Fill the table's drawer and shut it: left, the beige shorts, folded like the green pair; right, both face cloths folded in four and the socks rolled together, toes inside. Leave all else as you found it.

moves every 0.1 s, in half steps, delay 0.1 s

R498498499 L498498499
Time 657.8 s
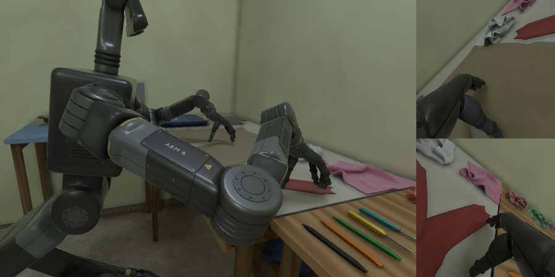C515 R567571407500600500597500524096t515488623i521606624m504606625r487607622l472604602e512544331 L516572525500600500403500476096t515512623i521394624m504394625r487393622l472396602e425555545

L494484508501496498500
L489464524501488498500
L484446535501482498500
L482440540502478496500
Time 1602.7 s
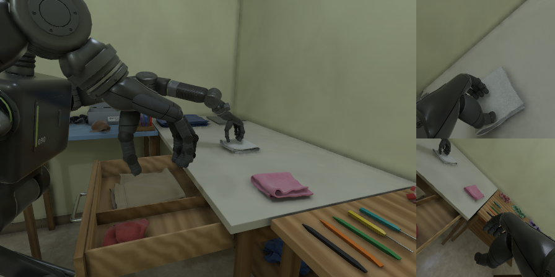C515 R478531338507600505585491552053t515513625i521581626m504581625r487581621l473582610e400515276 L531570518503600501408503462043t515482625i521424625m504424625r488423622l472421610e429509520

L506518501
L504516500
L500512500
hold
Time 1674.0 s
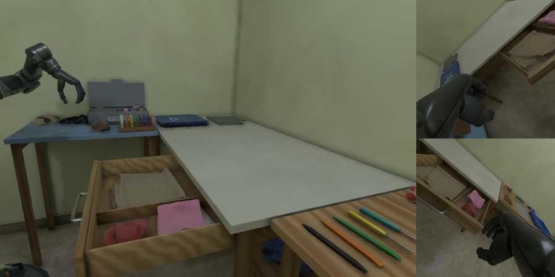C515 R390552346514599505592485537031t515524624i521570626m504570626r488570622l473572609e304536291 L346530514500600500404500472032t515476624i521430625m504430626r488430622l472428609e268513555

hold
hold
hold
hold
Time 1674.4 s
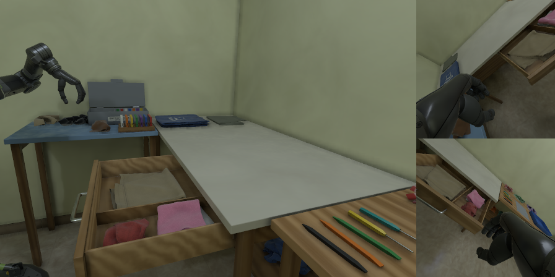C515 R391552346513599506592486537031t515524624i521570626m504570626r488570622l473572609e304537291 L346530514500600500404500472032t515476624i521430625m504430626r488430622l472428609e268513555

hold
hold
hold
Re490476498
Re480454495
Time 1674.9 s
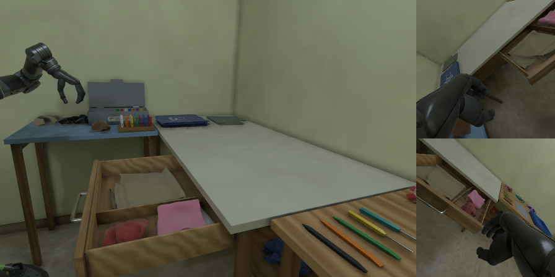C515 R390552346513599506592486537031t515524624i521570626m504570626r488570622l473572609e303537291 L346530514500600500404500472032t515476624i521430625m504430626r488430622l472428609e268513555

Re475436497
Re478438499
Re481438502
Re480434504
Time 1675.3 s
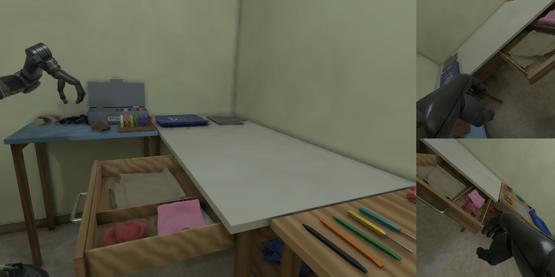C515 R390552346513599505592486538031t515524624i521570626m504570626r488570622l473572609e300525291 L346530514500600500404500472032t515476624i521430625m504430626r488430622l472428609e268513555

Re483434508
Re484432510
Re488430512
Re491430516
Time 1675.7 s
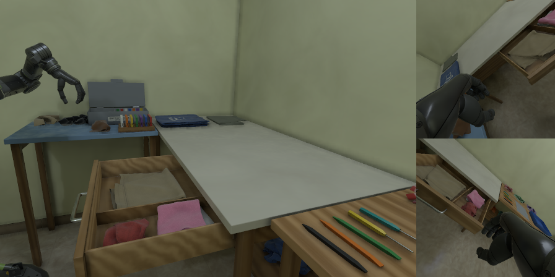C515 R390552346513599505592486537031t515524624i521570626m504570626r488570622l473572609e296512292 L346530514500600500404500472032t515476624i521430625m504430626r488430622l472428609e268513555

Re494428519
Re496428523
Re497428525
Re501430527
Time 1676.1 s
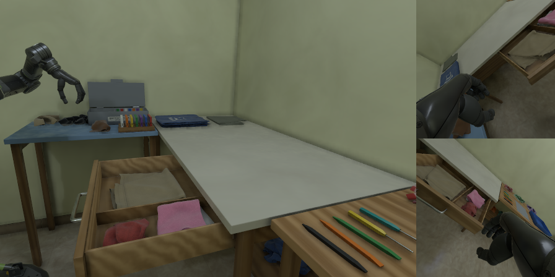C515 R390552346513599505592486537031t515524624i521570626m504570626r488570622l473572609e295497296 L346530514500600500404500472032t515476624i521430625m504430626r488430622l472428609e268513555

Re505432528
Re507434532
Re509438533
Re512442532
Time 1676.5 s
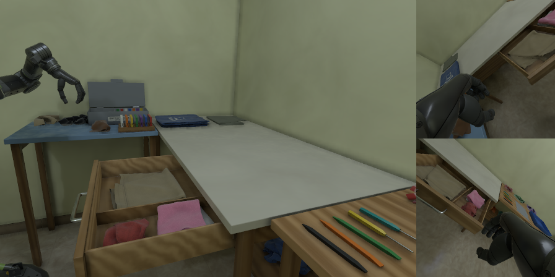C515 R390552346513599506592486537031t515524624i521570626m504570626r488570622l473572609e296482302 L346530514500600500404500472032t515476624i521430625m504430626r488430622l472428609e268513555

Re513450530
Re512456527
Re511464525
R504504500t500497500i500502500m500503500r500503500l500503500e516472518
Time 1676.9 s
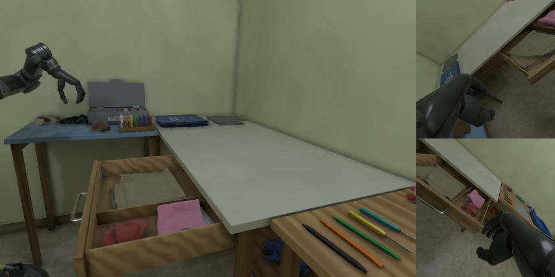C515 R390552346513599506592486537031t515524624i521570626m504570626r488570622l473572609e299471308 L346530514500600500404500472032t515476624i521430625m504430626r488430622l472428609e268513555

R521524498502500496500i500503500e548472511
R537546497504500491500t500497500
R543558498505500489500
R539556500505502489500
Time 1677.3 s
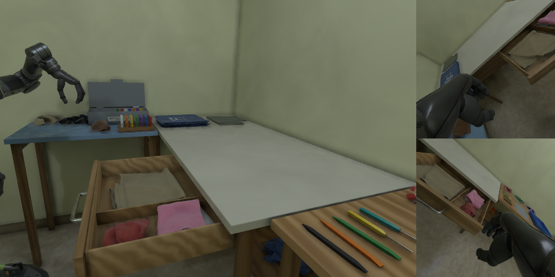C515 R394557346516598507591482537036t515521624i521573626m504573626r487573622l473575609e309465311 L346530514500600500404500472032t515476624i521430625m504430626r488430622l472428609e268513555

R536552503503502488500
R531550503503502488500e590516495
R527548503503500488500e570534481
R523546504505500489500
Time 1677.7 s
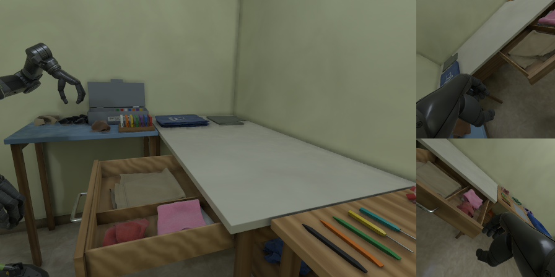C515 R402568346524597509590475536037t515521624i521573626m504573626r487573622l473575609e331463314 L346530514500600500404500472032t515476624i521430625m504430626r488430622l472428609e268513555

R521544503505502489500
R517542506503502488500
R512542508506500483500
R508542512508500477500
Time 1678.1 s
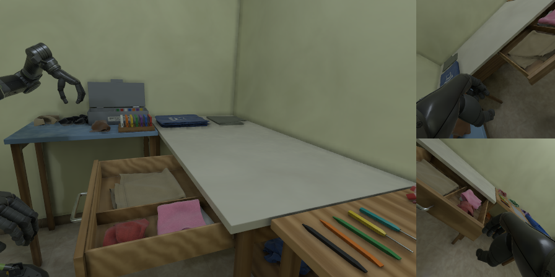C515 R407578347531594512588467534037t515521624i521573626m504573626r487573622l473575609e342473309 L346530514500600500404500472032t515476624i521430625m504430626r488430622l472428609e268513555

R503542517510500474500
R502542521510500474500
R499542526509500476500
R495540531509500476500
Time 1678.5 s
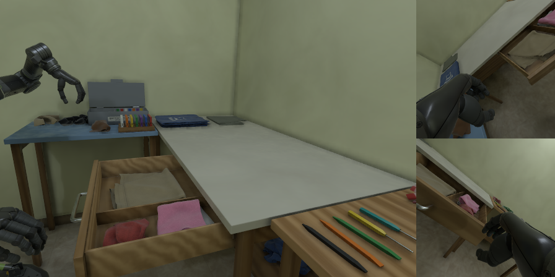C515 R409586350547586518580450532037t515521624i521573626m504573626r487573622l473575609e347490300 L346530514500600500404500472032t515476624i521430625m504430626r488430622l472428609e268513555

R493534534510500474500
R492530536512500475500
R492524538512500475500
R488518536509500476500
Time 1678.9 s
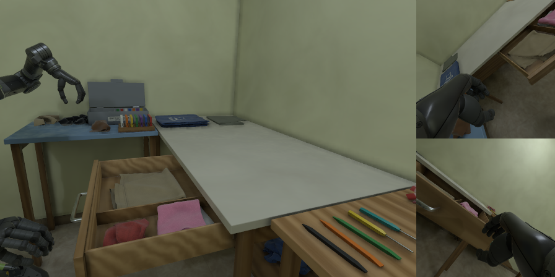C515 R408593357562575524570434527037t515521624i521573626m504573626r487573622l473575609e350510296 L346530514500600500404500472032t515476624i521430625m504430626r488430622l472428609e268513555

R487512538508500477500
R485508542507500479500
R485504544506500481500
R482504549507500479500
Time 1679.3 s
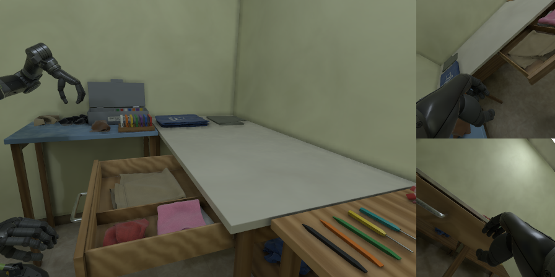C515 R406596365573562528558422523037t515521624i521573626m504573626r487573622l473575609e350527295 L346530514500600500404500472032t515476624i521430625m504430626r488430622l472428609e268513555

R481504551509500480500
R480504553509500480500
R480504554506500481500
R480504554506500481500
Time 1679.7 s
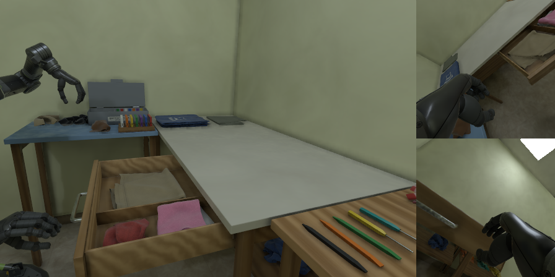C515 R402596376581549532546413518037t515521624i521573626m504573626r487573622l473575609e349543297 L346530514500600500404500472032t515476624i521430625m504430626r488430622l472428609e268513555

R480504553506500481500
R481502551508498482500
R484502550
R485500548
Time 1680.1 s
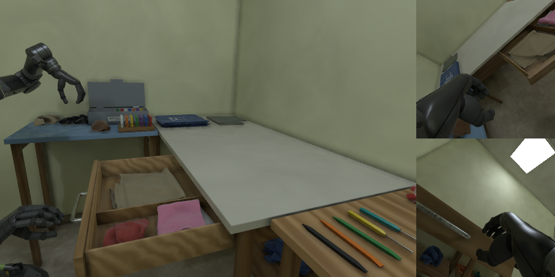C515 R398597387587536534534407513037t515521624i521573626m504573626r487573622l473575609e347558303 L346530514500600500404500472032t515476624i521430625m504430626r488430622l472428609e268513555

R485500548500500500500
R485498548e501536527
R486498546
R486498544
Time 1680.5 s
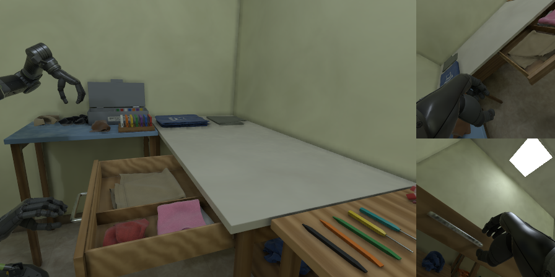C515 R395597397588534534532406512037t515521624i521573626m504573626r487573622l473575609e345567308 L346530514500600500404500472032t515476624i521430625m504430626r488430622l472428609e268513555

R485502544
R486500544
R486500544
R486498540
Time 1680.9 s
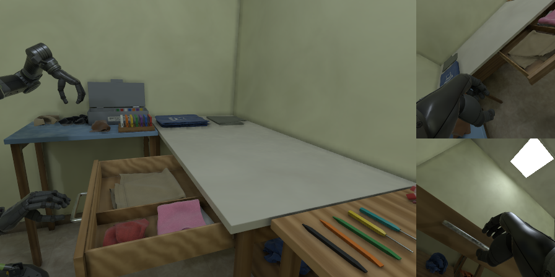C515 R392597406588534534532406512037t515521624i521573626m504573626r487573622l473575609e344574313 L346530514500600500404500472032t515476624i521430625m504430626r488430622l472428609e268513555

R491498524
hold
hold
hold
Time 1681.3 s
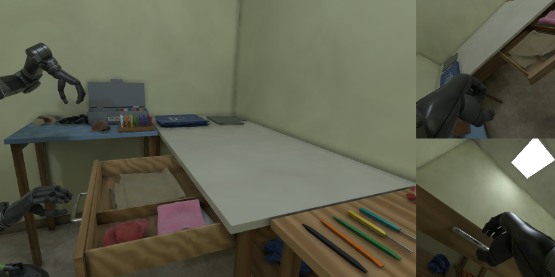C515 R390597412587535534532406513037t515521624i521573626m504573626r487573622l473575609e343579317 L346530514500600500404500472032t515476624i521430625m504430626r488430622l472428609e268513555

hold
hold
R499500497
R500500496
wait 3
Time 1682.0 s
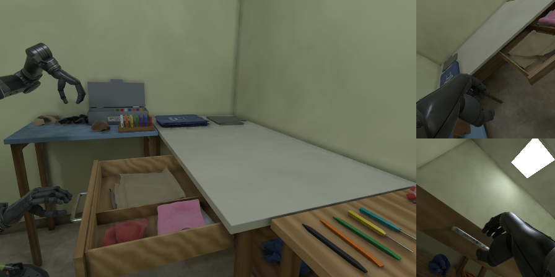C515 R390597411587535534532406512037t515521624i521573626m504573626r487573622l473575609e343578317 L346530514500600500404500472032t515476624i521430625m504430626r488430622l472428609e268513555

R502500501
R507502503
R512502503
R512502503
R509502504
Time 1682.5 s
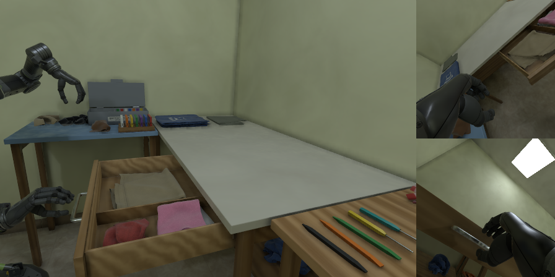C515 R392598412587534534532406513037t515521624i521573626m504573626r487573622l473575609e344579317 L346530514500600500404500472032t515476624i521430625m504430626r488430622l472428609e268513555

R509504504
R512504503
R512504503
R512502503
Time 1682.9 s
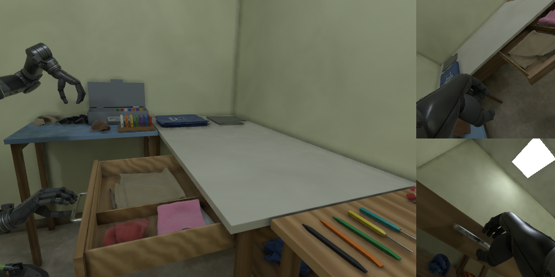C515 R394599413587535534532406513037t515521624i521573626m504573626r487573622l473575609e344579318 L346530514500600500404500472032t515476624i521430625m504430626r488430622l472428609e268513555

R512502503
R512502503
R509502504
R509504504
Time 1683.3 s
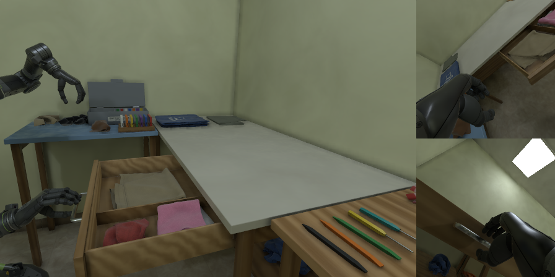C515 R396599414587534534532406512037t515521624i521573626m504573626r487573622l473575609e345580319 L346530514500600500404500472032t515476624i521430625m504430626r488430622l472428609e268513555

R511504505
R512502503
R510502502
R510504502e511500505
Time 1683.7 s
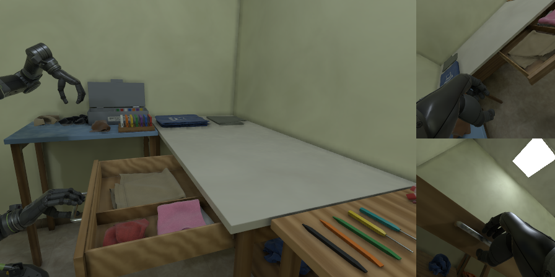C515 R398600415587534534532406513037t515521624i521573626m504573626r487573622l473575609e346580321 L346530514500600500404500472032t515476624i521430625m504430626r488430622l472428609e268513555

R511504505
R510502502
hold
R503500499
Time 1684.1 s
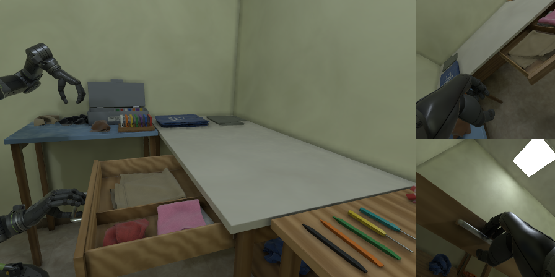C515 R400601416587534534532406512037t515521624i521573626m504573626r487573622l473575609e347581322 L346530514500600500404500472032t515476624i521430625m504430626r488430622l472428609e268513555

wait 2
Rt500504500i500495500m500496500r500497500l500497500
R503498499500500500500t500505500i500494500m500494500r500495500l500496500
Rt500505500i500494500m500494500r500495500l500496500
Rt500504500i500494500m500494500r500495500l500495500
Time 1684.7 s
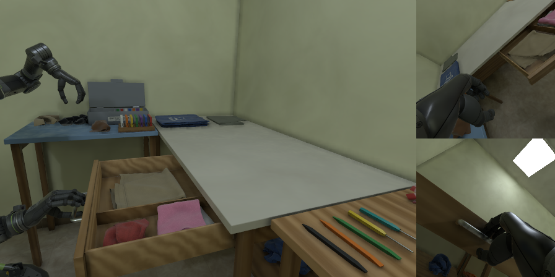C515 R400601416587534534532406512031t515524624i521569626m504570626r488571622l473573609e348581322 L346530514500600500404500472032t515476624i521430625m504430626r488430622l472428609e268513555

Rt500504500i500494500m500494500r500495500l500495500
Rt500504500i500493500m500494500r500495500l500495500
R500500500t500504500i500493500m500494500r500495500l500495500
Rt500504500i500493499m500494499r500495500l500495500
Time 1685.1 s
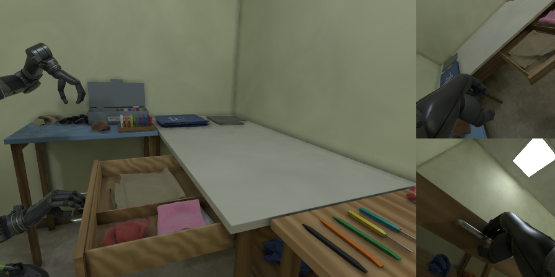C515 R400601416587534534532406513018t515529624i521561626m504562626r488564622l473567609e348581322 L346530514500600500404500472032t515476624i521430625m504430626r488430622l472428609e268513555

Rt500504500i500493499m500494499r500495500l500495500
Rt500504500i500494500m500495500r500495500l500495500
Rt500504500i500496500m500496500r500495500l500495500
Rt500505500m500496500r500495500l500495500
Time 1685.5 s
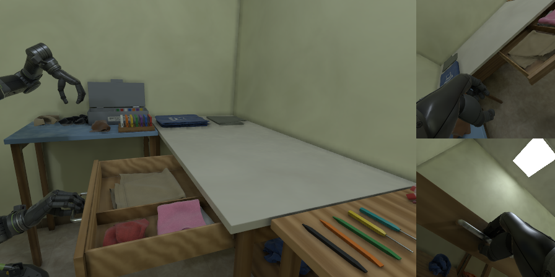C515 R400601416587534534532406513005t515533624i521553626m504555625r487558622l473560609e348581322 L346530514500600500404500472032t515476624i521430625m504430626r488430622l472428609e268513555

Rt500505500r500495500l500494500
Rt500505500r500496500
Rt500505500l500500499
Rt500503499i500498500m500499500l501498499
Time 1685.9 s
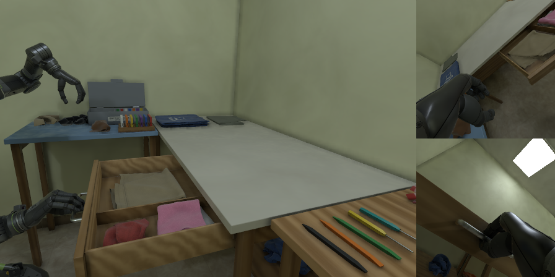C515 R400601416587534534532406513000t515539625i521551625m504551625r487552622l472555610e348581322 L346530514500600500404500472032t515476624i521430625m504430626r488430622l472428609e268513555

Rt501511496i499494498m500497499r500496500
Rt502518492i499489495m500495497l501499500
Rt502520491i499487494m500495497l501498499
Ri499488495
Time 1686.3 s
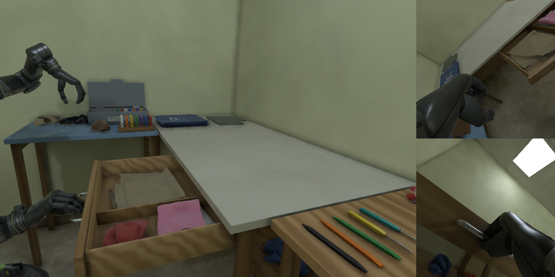C515 R400601416587534534532406513000t515542624i521551625m504549624r487548622l472556610e348581322 L346530514500600500404500472032t515476624i521430625m504430626r488430622l472428609e268513555

Rt502517493
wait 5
Rt502518492l500499500
R500498500
R504498500
R510498502l501498499
R515496505
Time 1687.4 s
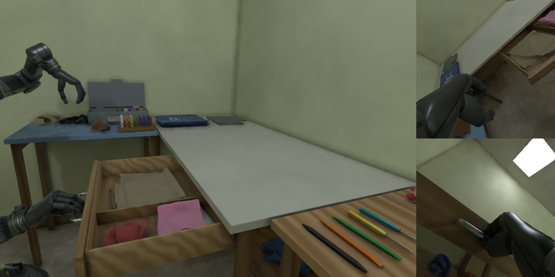C515 R401601416587534534532406513000t515543623i522550625m504548624r487547622l472555609e348581322 L346530514500600500404500472032t515476624i521430625m504430626r488430622l472428609e268513555

R523496508
R528496511
R536496512l500501500
R540496514
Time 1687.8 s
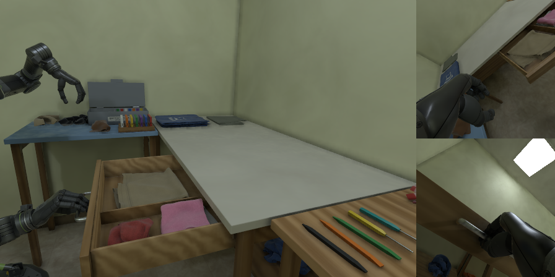C515 R405601418587534534532406512000t515543623i522549625m504548624r487547622l473554609e349581323 L346530514500600500404500472032t515476624i521430625m504430626r488430622l472428609e268513555

R544496515
R547496517
R549496518500500500500
R551496519
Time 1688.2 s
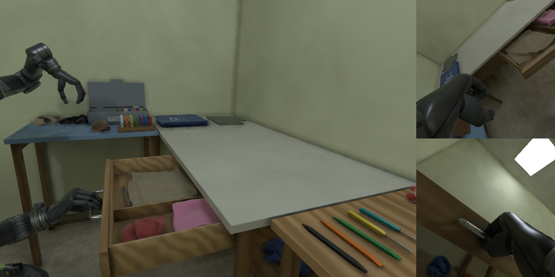C515 R414601421588534534532406512000t514543623i522549625m504548624r487547622l473555609e352582327 L346530514500600500404500472032t515476624i521430625m504430626r488430622l472428609e268513555

R551496519
R551496519
R549496518
R551496519
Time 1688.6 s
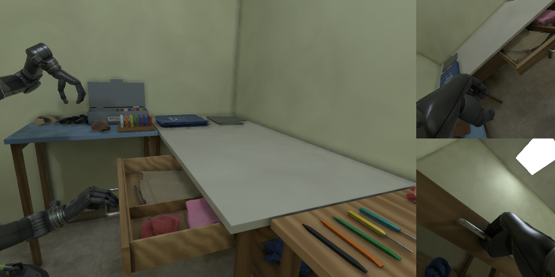C515 R424601425588534534531406512000t514543623i522549625m504548624r487547622l473555609e356583332 L346530514500600500404500472032t515476624i521430625m504430626r488430622l472428609e268513555

R551496519
R551496519
R549496518
R549496518
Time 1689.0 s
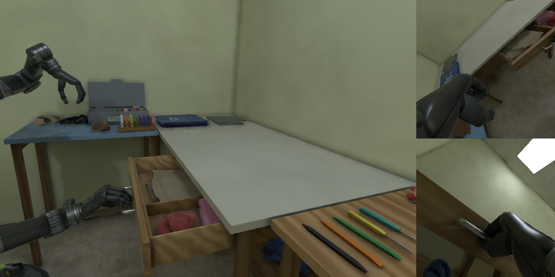C515 R435601429588534534531406512000t514542623i522549625m504548624r487547622l473555609e360584338 L346530514500600500404500472032t515476624i521430625m504430626r488430622l472428609e268513555

R549496518
R551496519
R549496518
R549496518
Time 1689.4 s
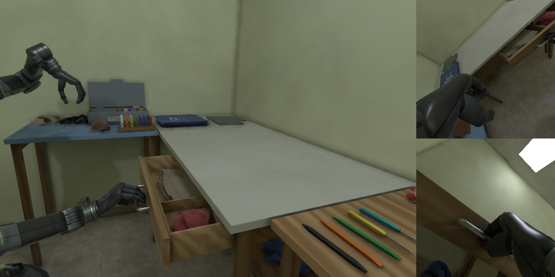C515 R445601433588534534531406512000t514542623i522549625m504548624r487547622l473555609e364584344 L346530514500600500404500472032t515476624i521430625m504430626r488430622l472428609e268513555

R549496518
R549496518
R547496517
R545496516
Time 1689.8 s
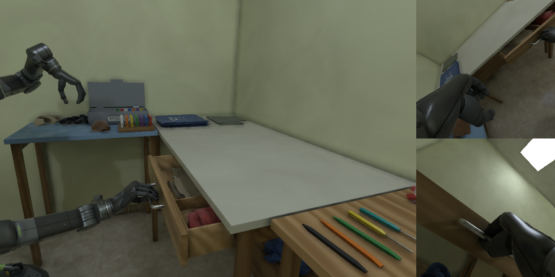C515 R455601437588534534531406512000t514543623i522549625m504548624r487547622l473555609e368583351 L346530514500600500404500472032t515476624i521430625m504430626r488430622l472428609e268513555

R542496515
R538496513
R534496511
R528496511
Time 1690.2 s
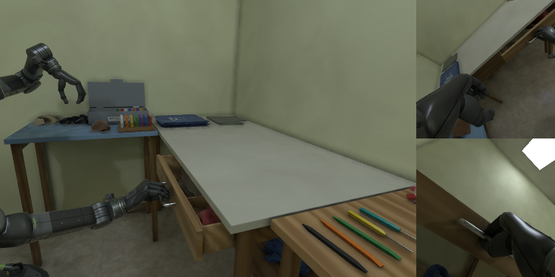C515 R464601440588534535531406512000t514543623i522549625m504548624r487547622l473555609e372582359 L346530514500600500404500472032t515476624i521430625m504430626r488430622l472428609e268513555

R524496509
R521496507
R517496506
R514496504
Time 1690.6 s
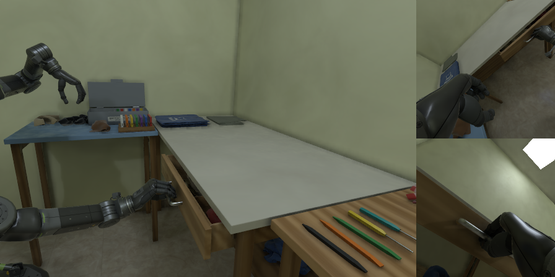C515 R469601442588534534531406512000t514543623i522549625m504548624r487547622l473555609e375581364 L346530514500600500404500472032t515476624i521430625m504430626r488430622l472428609e268513555

hold
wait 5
R500496500
R504496500
R508496501
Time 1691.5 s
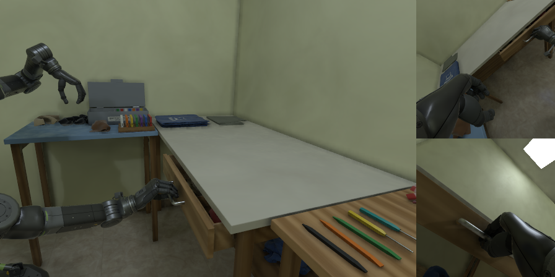C515 R470601443588534534532406512000t514543623i522549625m504548624r487547622l473555609e376580366 L346530514500600500404500472032t515476624i521430625m504430626r488430622l472428609e268513555

R510496502
R508496501
R508496501
R508496501
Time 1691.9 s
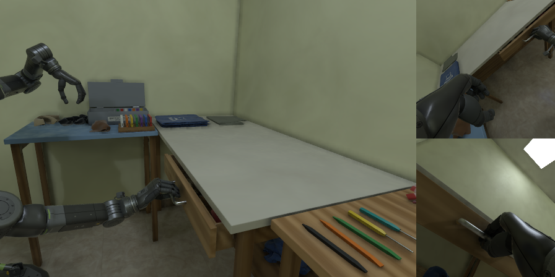C515 R472601444588534534531406512000t514543623i522549625m504548624r487547622l473555609e376579367 L346530515500600500404500472032t515476624i521430625m504430626r488430622l472428609e268513555

R508496501
R510496502
R510496502
R508496501
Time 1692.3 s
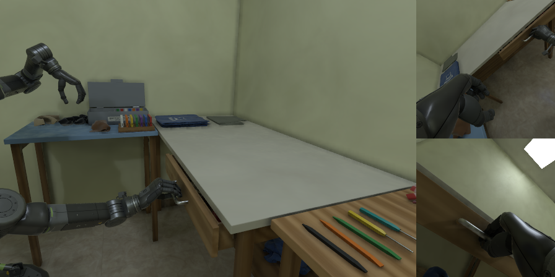C515 R473601444588534534531406513000t514543623i522549625m504548624r487547622l473555609e377579369 L346530514500600500404500472032t515476624i521430625m504430626r488430622l472428609e268513555

R508496501
R508496501
R510496502
R510496502
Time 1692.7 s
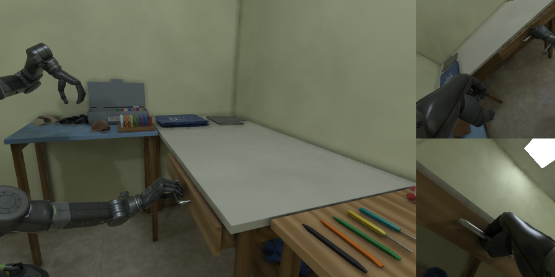C515 R475601445588534534531406513000t514543623i522549625m504548624r487547622l473555609e378578371 L346530514500600500404500472032t515476624i521430625m504430626r488430622l472428609e268513555

R508496501
R508496501
R506496501
R506496501
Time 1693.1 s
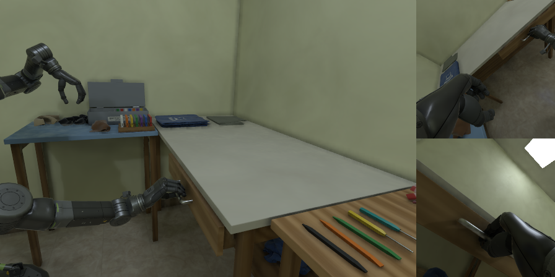C515 R477601446588534534531406512000t514543623i522549625m504548624r487547622l473555609e378577373 L346530515500600500404500472032t515476624i521430625m504430626r488430622l472428609e268513555

R504496502
R504496502
R505496502
R506496501
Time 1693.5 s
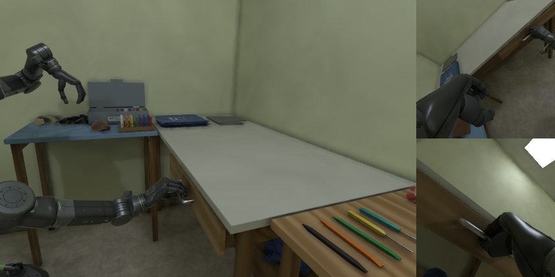C515 R478601446588534534531406512000t514543623i522549625m504548624r487547622l473555609e379577375 L346530514500600500404500472032t515476624i521430625m504430626r488430622l472428609e268513555

R506496501
R504496502
R504496502
R504496500
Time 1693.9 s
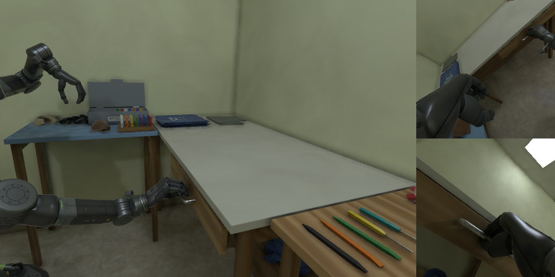C515 R479601446588534534531406512000t514543623i522549625m504548624r487547622l473555609e379576376 L346530515500600500404500472032t515476624i521430625m504430626r488430622l472428609e268513555

R506496501
R506496501
R505496502
R504496502
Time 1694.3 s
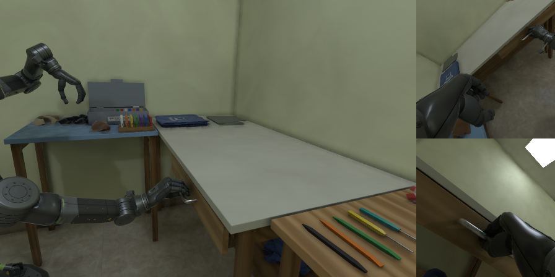C515 R480601447588534534531406512000t514543623i522549625m504548624r487547622l473555609e380575378 L346530515500600500404500472032t515476624i521430625m504430626r488430622l472428609e268513555

R504496502
R504496500
R506496501
R506496501
